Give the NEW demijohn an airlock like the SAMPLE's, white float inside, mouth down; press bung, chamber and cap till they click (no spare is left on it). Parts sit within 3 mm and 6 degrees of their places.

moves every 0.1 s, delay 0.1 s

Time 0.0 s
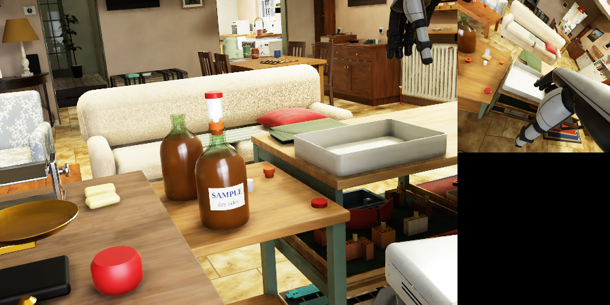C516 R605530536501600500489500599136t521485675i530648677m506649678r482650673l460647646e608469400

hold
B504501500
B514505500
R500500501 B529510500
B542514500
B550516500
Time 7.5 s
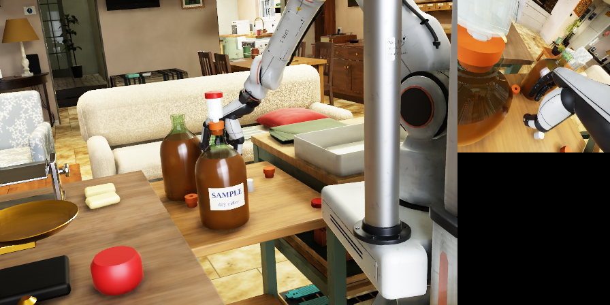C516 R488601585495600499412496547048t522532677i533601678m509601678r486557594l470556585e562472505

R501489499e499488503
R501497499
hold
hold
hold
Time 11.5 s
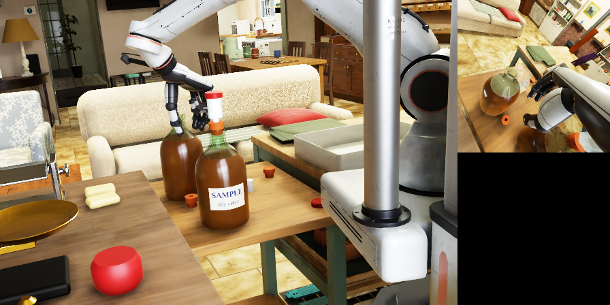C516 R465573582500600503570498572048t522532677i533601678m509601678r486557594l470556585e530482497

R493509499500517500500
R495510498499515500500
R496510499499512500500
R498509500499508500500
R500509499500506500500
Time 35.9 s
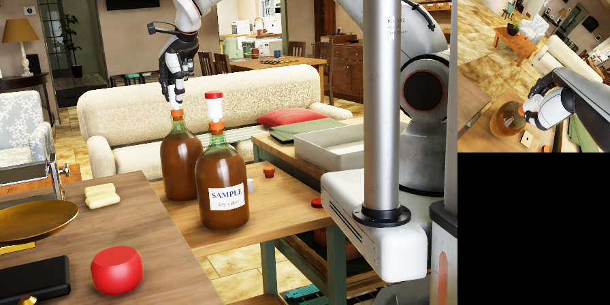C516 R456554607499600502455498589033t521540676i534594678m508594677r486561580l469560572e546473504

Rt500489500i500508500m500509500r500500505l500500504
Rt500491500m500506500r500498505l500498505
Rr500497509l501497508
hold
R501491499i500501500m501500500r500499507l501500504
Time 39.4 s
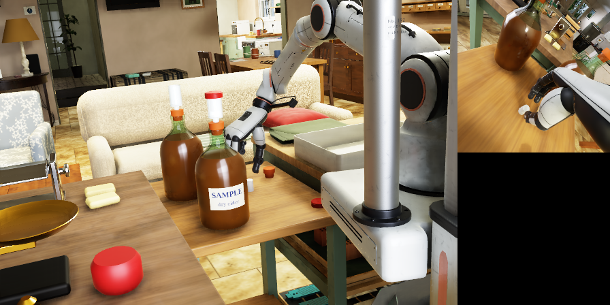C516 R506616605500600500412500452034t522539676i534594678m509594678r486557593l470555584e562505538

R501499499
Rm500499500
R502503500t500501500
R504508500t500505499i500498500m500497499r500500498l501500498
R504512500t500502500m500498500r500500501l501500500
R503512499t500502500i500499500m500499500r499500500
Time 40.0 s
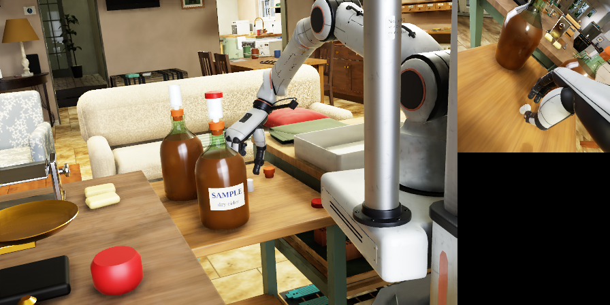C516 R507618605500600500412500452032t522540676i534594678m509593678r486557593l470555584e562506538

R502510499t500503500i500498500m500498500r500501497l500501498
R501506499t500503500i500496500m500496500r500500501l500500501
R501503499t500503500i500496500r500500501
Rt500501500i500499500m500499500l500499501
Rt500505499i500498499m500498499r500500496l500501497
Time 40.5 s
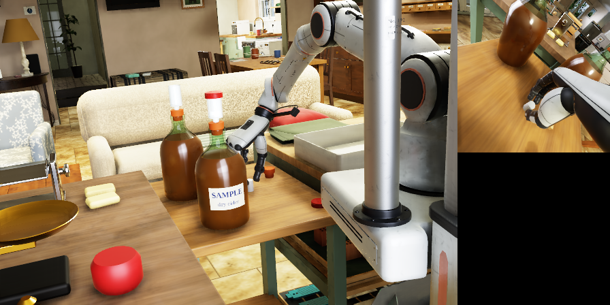C516 R507623605500600500412500452024t522544676i534590678m509589678r486557593l470556584e562509539

Rt500499500i500499500m500499500r500499500l501500500
Rt500502500i500498500m500498500r500500499l501500499
Rt500502500i500498500m500498500r500501496l501501497
Rt500504499m500498499r500500496l501501496
Rt500504499i500498499m500497499r500500496l501501496
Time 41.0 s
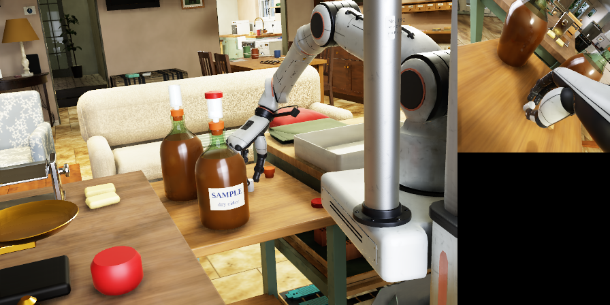C516 R507623605500600500412500452019t522547676i534587678m509587678r486557591l470556582e562509539

Rt500501500i500499500m500498500r500501496l500501497
Rl500501497
Rt500502500
R500491500500502500500t500503499i500498500m500498499r499501499
R498480500500505500500
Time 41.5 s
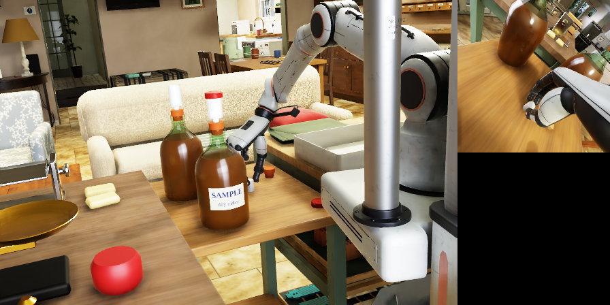C516 R507623605500600500412500452018t522547676i534586678m509586678r486558585l470558577e562509539

R495466501500510500500t500504499m500497499r500501499
R493458501500515500500l500500499
R491455502500518500500t500505499i499498499r500501498
R490453502500519500500r499501498l500501498
R489454502500519501500r499501498
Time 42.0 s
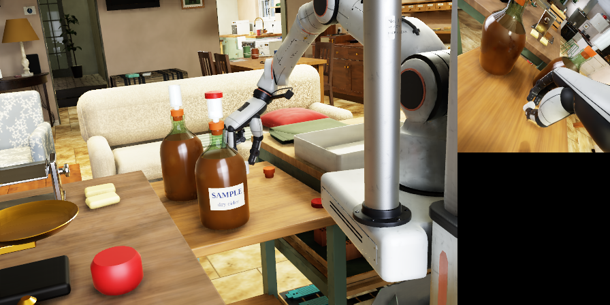C516 R504606606501600500404500472017t522548676i534585678m509585678r486559584l469558576e563495533

R489456502501518501500
R488456502500518500500
R487455502500519500500
R486457501500518500500
R485455501501519500500
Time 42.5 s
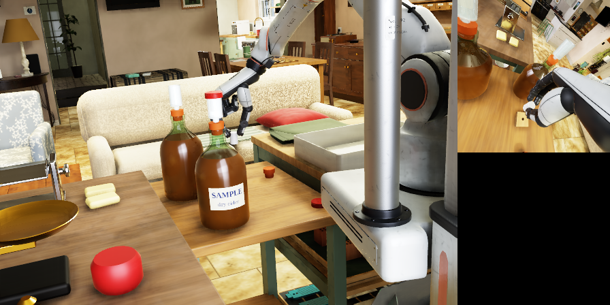C516 R497582608500600499400500508016t522548676i533585677m509585678r485560582l469559574e564478521

R484456501501519500500
R483456501501519500500
R483458501500518500500
R481457500500518500500
R479459500501518500500
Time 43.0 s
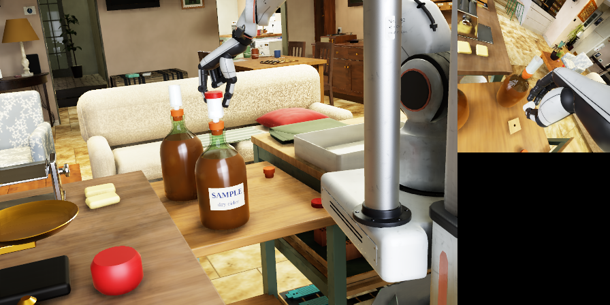C516 R488559609500600499410500543016t522548676i533585677m509585678r485560582l469559574e564468510

R478460500501518499500
R476462499500518499500
R474463498501517500500
R470467498501517500500
R466471497500518499500
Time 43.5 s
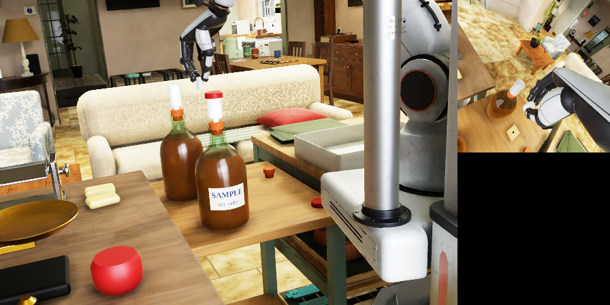C516 R474538609500600499430500571016t522548676i533585677m509585678r485560582l469559574e559465503

R465482497500517499500
R469493497501514499500
R478502497501511500500
R487508498500507500500
R495507499500503500500
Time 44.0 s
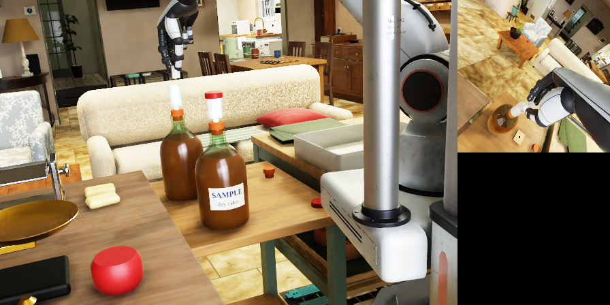C516 R457531607500600499453501588016t522548676i533585677m509585678r485560582l469559574e548472504

R499504499
hold
hold
R501500499
R502505500
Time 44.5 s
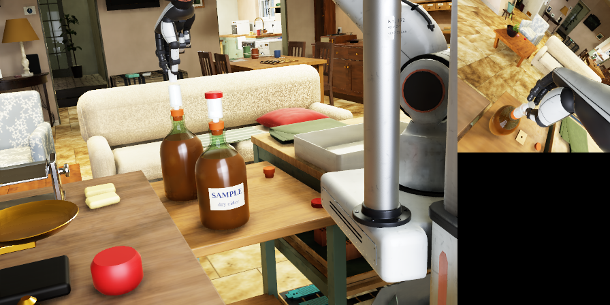C516 R456533607500600499456501590016t522548676i533585677m509585678r485560582l469559574e546473504

R502511501499500500500
R502513501
R502511500
R502508499
R502505499
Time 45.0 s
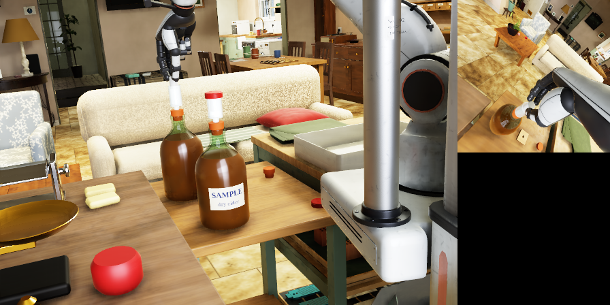C516 R456538608500600498456502590016t522548676i533585677m509585678r485560582l469559574e546474505

R501502499
hold
hold
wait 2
Rt499503499i500499500
Rt500501500m500499500
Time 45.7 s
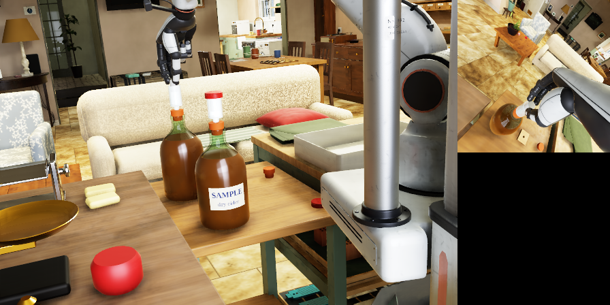C516 R456540608500600498456502590016t522548676i533585677m509585678r485560582l469559574e546474505

Rt500499500i500501500m500501500
Rt500499500i500501500m500501500
Rt500498500i500502500m500502500
Rt500498500i500503500m500503500
Rt500494500i500506500m500507500r500499502l500499502
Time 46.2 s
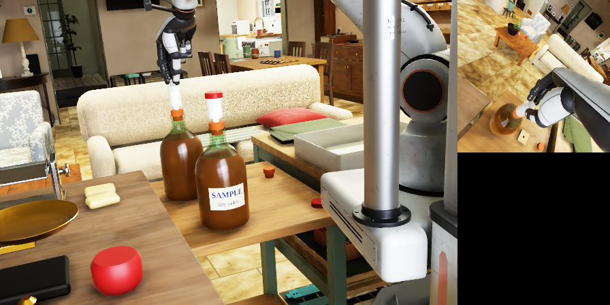C516 R456540608500600498456502590020t522546676i534587678m509587678r485560582l469559574e546474505

Rr500500504l501497504
Rt500495500i500504500r500500505l500499503
Rr500500505l500500502
Rr500500504l501500502
Rl501500503
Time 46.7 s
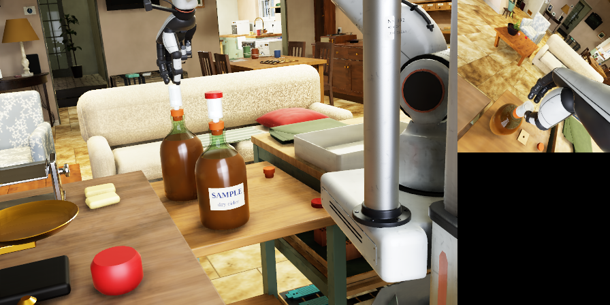C516 R456540608500600498456502590033t521539676i534593678m509594678r485559587l469557578e546474505

Rr500500503
Rl500500502
Rr500499502l500500502
R503500500t500496500i500504500m500504500l500500502
R511504505t500491500i500509500m500509500r500499501l501500502
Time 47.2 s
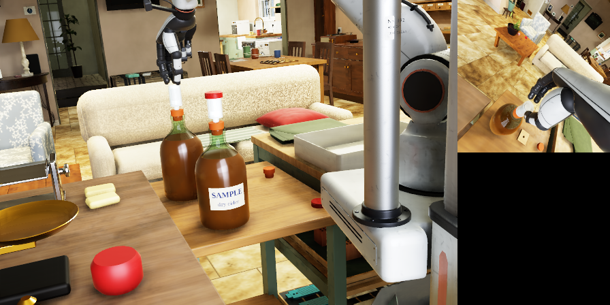C516 R456540608500600498456502590034t521539676i534594678m509594678r486559592l469557582e546474505

R521509508500499500500t500489500i500511500m500511500r500499501l501499501
R533518504500496500500m500507500r500499501l501499501
R541525496501493500500r500499501
R544529488501492501500
R543530483500491501500l500500501
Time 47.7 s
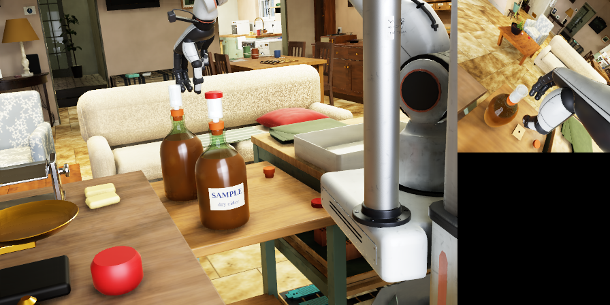C516 R471550609501600499449501586056t521528676i534605678m509605678r486557593l470556584e553469504

R542531480500491500500
R540530479500492500500
R540531478500492500500
R539530478499492500500
R536528479499492500500
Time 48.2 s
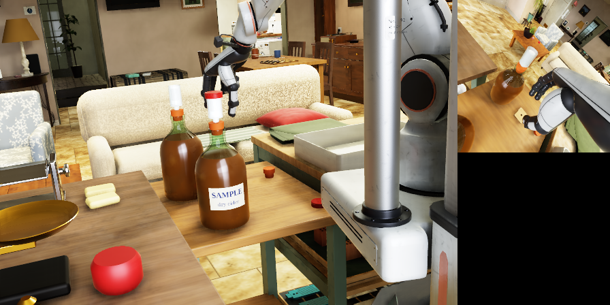C516 R493567599500600500435500576057t521527676i534605678m509605678r486557594l469556585e566460497

R533526481499493500500
R532525482499493499500
R530523483499494499500
R529523482500494500500
R529523482500494500500
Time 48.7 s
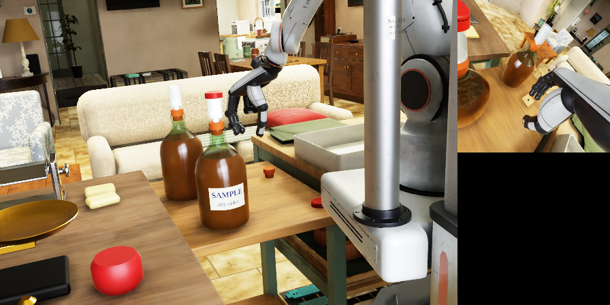C516 R510582590500600500426500567057t521527676i534605678m509605678r486557594l469556585e572457495

R531525481499493500500
R531526481499493500500
R533529480500493500500
R536530478500493500500
R537531477500492500500
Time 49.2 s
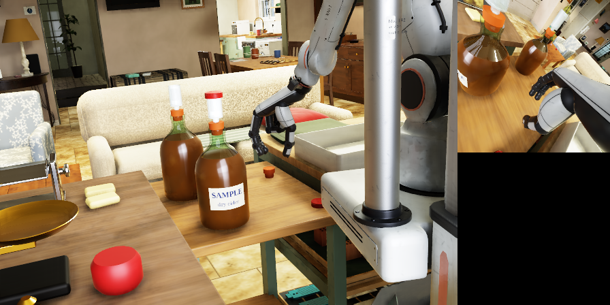C516 R527596580500600500418500557057t521527676i534605678m509605678r486557594l469556585e577457496

R537532477500492499500
R537534477499492499500
R536533478499492499500
R531529480500494499500
R525524484500495499500
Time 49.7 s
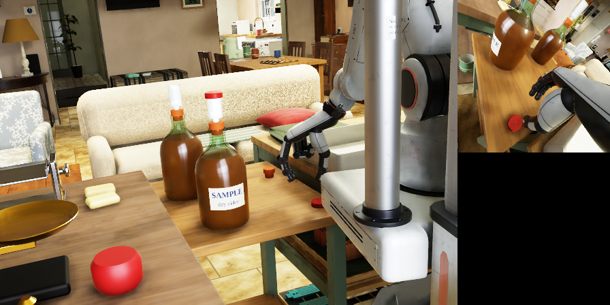C516 R547614568500600500411500545057t521527676i534605678m509605678r486557594l469556585e583460504

R517518489499496499500
R511513493499498500500
R506507496
hold
hold
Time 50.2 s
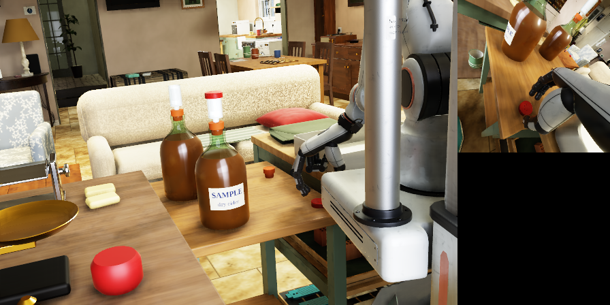C516 R554622564499600500409499541057t521527676i534605678m509605678r486557594l469556585e587465511

hold
R501505498m500499500
R501511498t500507500i500497500m500496499r500500499l501500499
R501514498t500502500i500499500m500498500r500500501l501500500
R501512499t500503500i500499500m500498500r500500499
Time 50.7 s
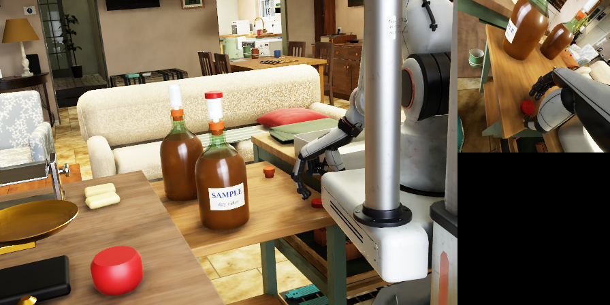C516 R554625564500600500409500541051t521531676i534604678m509603677r486557593l470556584e587466513

R501509498t501511498i499494499m499494499r500501497l500500497
R501505499t500503500i500496500m500497500r500501500l500499500
R501502499r500500501l500500501
Rt500503500i500499500m500498500r500499500l501500500
Rt500512498i499495499m500493498r500500496l501501496
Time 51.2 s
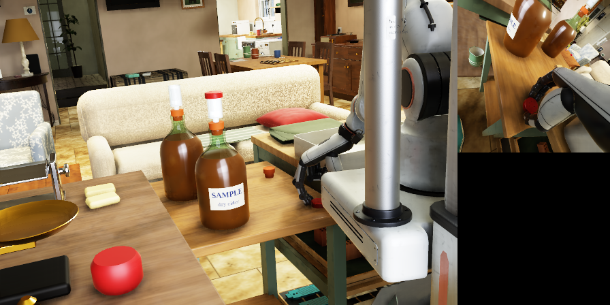C516 R554628564500600500409500541042t522536676i533600678m509599678r486557593l470555584e587469516

Rt501520495i499490498m499489497
Rt502524494i499489498m499488496r500500496l501501496
Rt502525493i499488497m499487496r500500496l501501497
Ri499488497m500487496r500501496l501501497
Rt502525493i499487497m500486496r500501496l500501497
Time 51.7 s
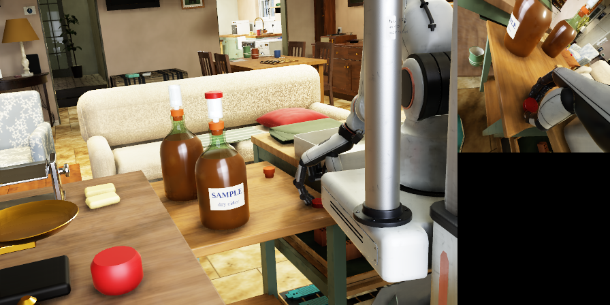C516 R554629564500600500409500541037t522539676i533598677m508597677r486557587l470557578e587469516

Rr500501496l500501497
hold
R498494501r499501496l500501497
R493484503500502500500
R486471507500504500500
